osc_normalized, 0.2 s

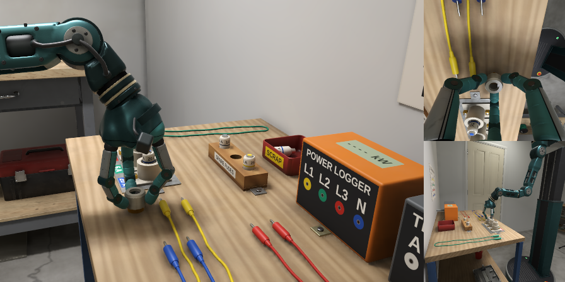R 489 11 29, 0 0 -100, -95 32 0, 31, tips 0 -25 153, 20 12 153, -20 11 153. Base. Camera 502 -589 347, 17 92 -36, 98 -17 3

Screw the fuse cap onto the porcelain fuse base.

[0.000, 0.000, 0.000, 0.000, 0.000, 0.000, 0.79, 0.000, 0.001, -0.011, -0.017, -0.007, -0.012, 0.012, -0.005, -0.012, 0.000, 0.000, 0.000]
